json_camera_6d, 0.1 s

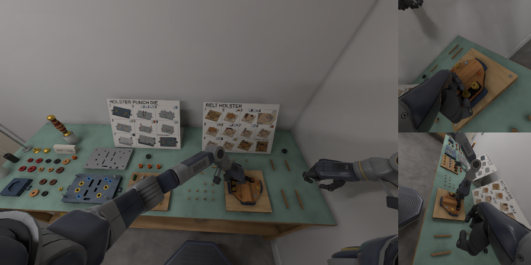R 428 193 550, 0 67 74, -87 -36 33, 11, tips 18 29 106, 18 65 108, 7 44 74, -10 40 66, -22 39 60. L 173 253 753, 0 67 74, -98 -16 15, 12, tips 18 -28 107, 18 -64 108, 6 -45 63, -10 -43 56, -22 -42 51. Base. Head 3 48. Camera 770, 0 -67 -74
{"right": {"position": [0.428, 0.193, 0.550], "rotation": [-0.486, 0.649, -0.585, -0.874, -0.360, 0.327], "gripper": 0.011, "thumb": [0.018, 0.029, 0.106], "index": [0.018, 0.065, 0.108], "middle": [0.007, 0.044, 0.074], "ring": [-0.010, 0.040, 0.066], "little": [-0.022, 0.039, 0.060]}, "left": {"position": [0.173, 0.253, 0.753], "rotation": [-0.215, 0.727, -0.652, -0.977, -0.157, 0.146], "gripper": 0.012, "thumb": [0.018, -0.028, 0.107], "index": [0.018, -0.064, 0.108], "middle": [0.006, -0.045, 0.063], "ring": [-0.010, -0.043, 0.056], "little": [-0.022, -0.042, 0.051]}, "base": [0.000, 0.000, 0.000], "head": [0.052, 0.838]}

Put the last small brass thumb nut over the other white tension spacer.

{"right": {"position": [0.428, 0.193, 0.550], "rotation": [-0.486, 0.649, -0.585, -0.874, -0.359, 0.328], "gripper": 0.011, "thumb": [0.018, 0.029, 0.106], "index": [0.018, 0.065, 0.108], "middle": [0.007, 0.044, 0.074], "ring": [-0.010, 0.040, 0.065], "little": [-0.021, 0.039, 0.060]}, "left": {"position": [0.168, 0.239, 0.737], "rotation": [-0.198, 0.729, -0.655, -0.980, -0.145, 0.134], "gripper": 0.011, "thumb": [0.018, -0.028, 0.106], "index": [0.018, -0.065, 0.108], "middle": [0.006, -0.044, 0.070], "ring": [-0.010, -0.041, 0.062], "little": [-0.022, -0.041, 0.054]}, "base": [0.000, 0.000, 0.000], "head": [0.054, 0.838]}
